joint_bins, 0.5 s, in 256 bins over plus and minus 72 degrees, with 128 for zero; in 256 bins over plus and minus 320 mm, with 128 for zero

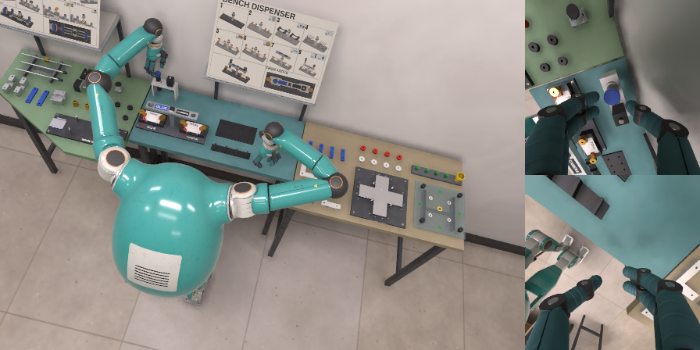R joints 91 100 -50 138 -74 89 -66, 353 -280 901, -1 -1 -100, 64 -77 0, 29, tips 0 -23 146, 12 22 147, -12 22 147. L joints 118 61 -67 64 -87 104 10, 632 271 972, 1 1 -100, 94 -35 1, 36, tips 0 27 146, 12 -26 147, -12 -26 147. Torso joints 371. Base. Camera -586 -262 2462, 49 -1 -87, 22 -97 13

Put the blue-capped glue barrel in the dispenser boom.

128 128 128 128 128 128 128 58 128 128 128 128 128 128 128 128 128 128 127 128 126 128 128 126 74 128 128 128 128 128 128 128 128 128 128 128 128 128
